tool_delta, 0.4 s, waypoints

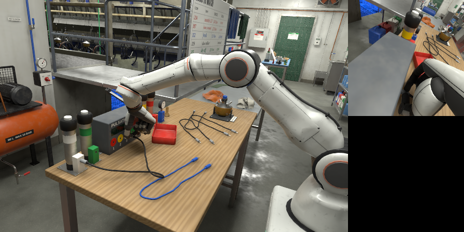R -158 482 967, -23 97 0, 50 12 86, 0, tips 24 52 154, 26 78 157, 9 64 88, -14 62 78, -32 60 71. Base. Camera 531, 3 35 94, 100 -8 0

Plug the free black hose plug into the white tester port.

R513499501t505524486i505478485m500500501r500500499l500500500 B500500500
